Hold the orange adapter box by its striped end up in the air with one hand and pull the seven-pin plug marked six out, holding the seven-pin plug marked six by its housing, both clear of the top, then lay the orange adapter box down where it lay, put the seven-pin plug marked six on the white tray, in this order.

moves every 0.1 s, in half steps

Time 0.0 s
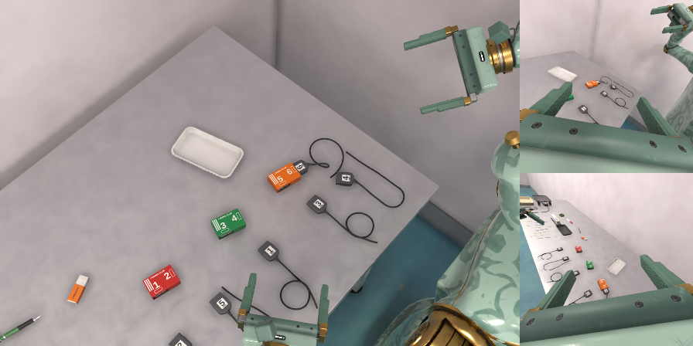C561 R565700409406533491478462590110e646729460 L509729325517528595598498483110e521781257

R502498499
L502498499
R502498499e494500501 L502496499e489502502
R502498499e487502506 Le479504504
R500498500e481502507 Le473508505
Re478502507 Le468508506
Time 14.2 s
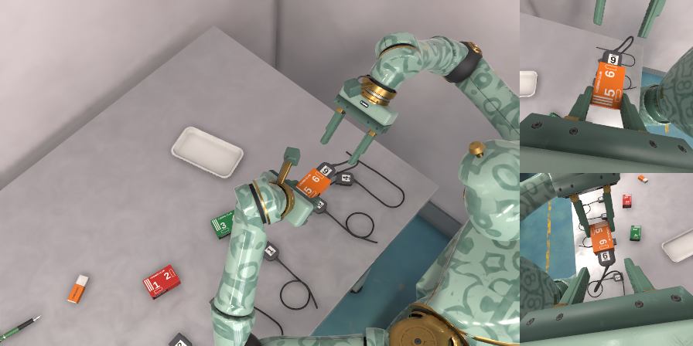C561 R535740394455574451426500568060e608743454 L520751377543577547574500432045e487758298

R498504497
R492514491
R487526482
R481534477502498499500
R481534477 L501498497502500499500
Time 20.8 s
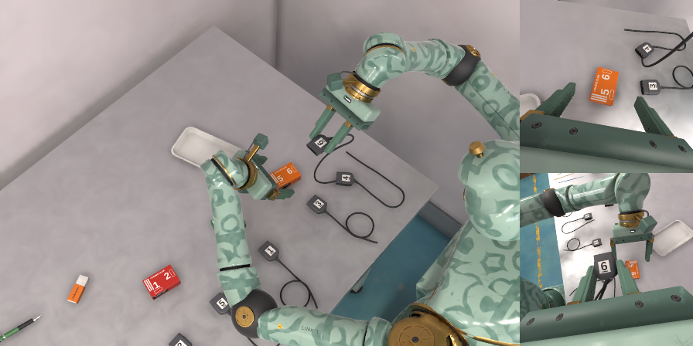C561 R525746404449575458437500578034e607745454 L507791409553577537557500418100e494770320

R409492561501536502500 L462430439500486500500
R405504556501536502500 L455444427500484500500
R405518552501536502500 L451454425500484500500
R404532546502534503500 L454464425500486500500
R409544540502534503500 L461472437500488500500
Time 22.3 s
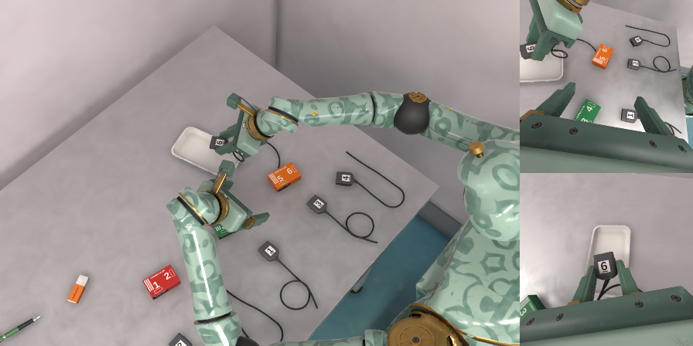C561 R472789428435575513519500598034e580754427 L491775385545576546571500430100e488763296

hold
hold
hold
hold
hold
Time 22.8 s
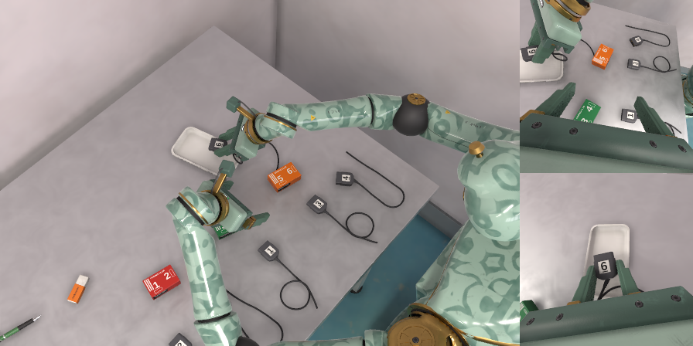C561 R472791428435574515522499598034e580754427 L491775385545576546571500430100e488763296

R498508497
R495518496
R491528494
R490534495
R492534495
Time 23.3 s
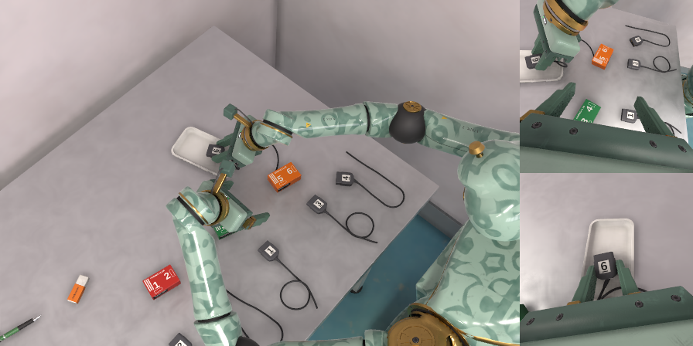C561 R470797427435574515522500598034e578757423 L491775385545576546571500430100e488763296

R498528497
R502520499
R502510499
R500504500
hold
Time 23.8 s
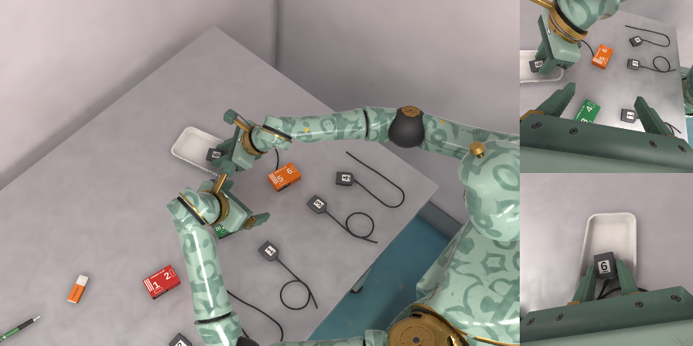C561 R470801427435574515522500598034e578759422 L491775385545576546571500430100e488763296

hold
R502500499
R502498499500500500511
hold
hold
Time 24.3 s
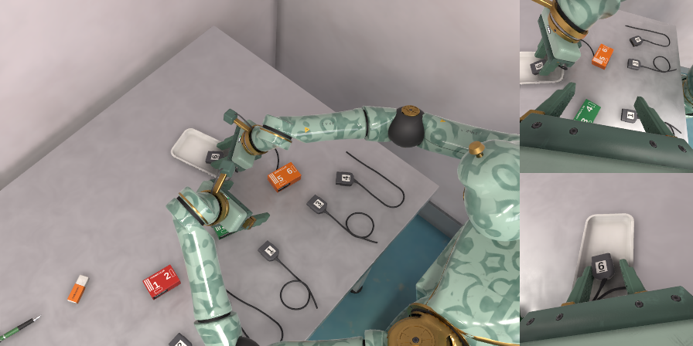C561 R470801427434574515522500598045e578759422 L491775385545576546571500430100e488763296

hold
R502496499
R504488500
R509474499
R517450497
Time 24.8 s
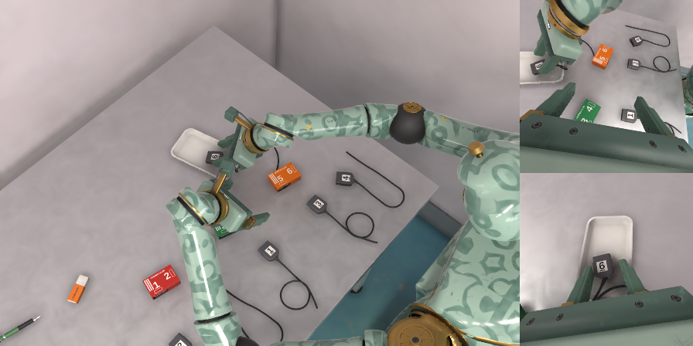C561 R471797427434574515522500598045e579758424 L491775385545576546571500430100e488763296

R526428493499500498500
R535416492
R539412490499500498540
R532430492500500500540
R522454493500500500535
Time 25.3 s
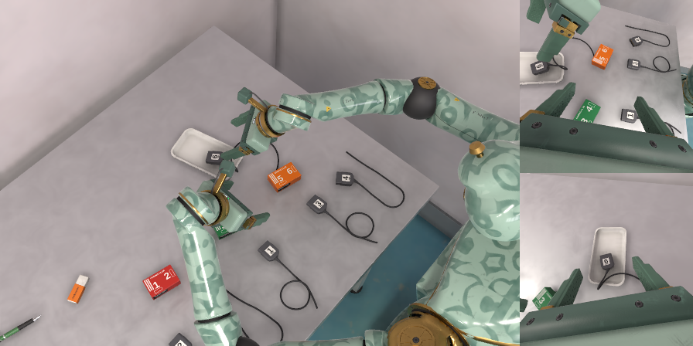C561 R479778425434574515522500598085e584748434 L491775385545576546571500430100e488763296

R511478498
hold
hold
hold
hold
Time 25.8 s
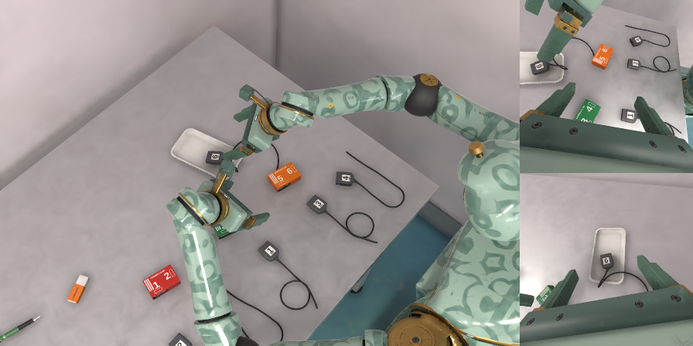C561 R479776425435574515522500598100e585746435 L491775385545576546571500430100e488763296

hold
hold
hold
hold
hold
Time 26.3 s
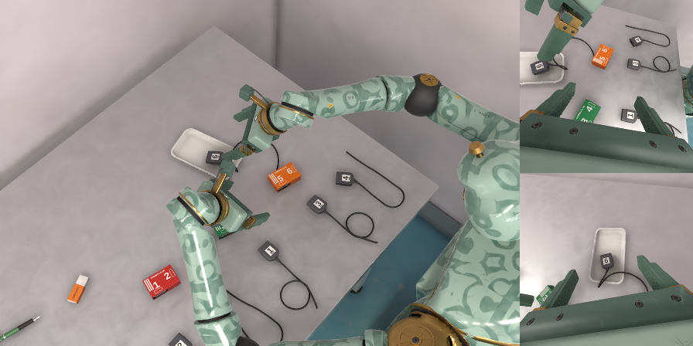C561 R479776425435574515522500598100e585746435 L491775385545576546571500430100e488763296

done
